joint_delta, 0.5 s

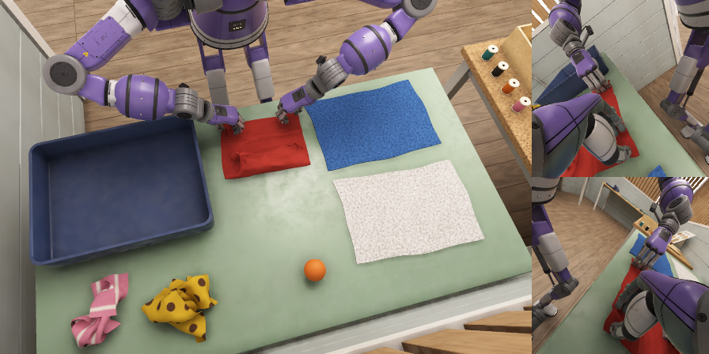R joints 102 65 -110 136 70 -36 -18, 287 -99 16, 0 0 -100, 1 100 0, 25, tips 15 27 125, 21 66 125, 4 67 125, -13 67 122. L joints 100 67 -108 135 77 -37 -27, 290 114 17, -1 0 -100, 1 100 0, 25, tips 15 -26 124, 21 -66 125, 4 -67 125, -12 -67 122. Torso joints 406. Base. Camera 883 -133 1040, -36 10 -93, 25 97 1

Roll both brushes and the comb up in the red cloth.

R492496498492493506499501t500500500i501501500m500500500r500500500 L493495498492494506500499t500500500i500500500r500500500 B500500500
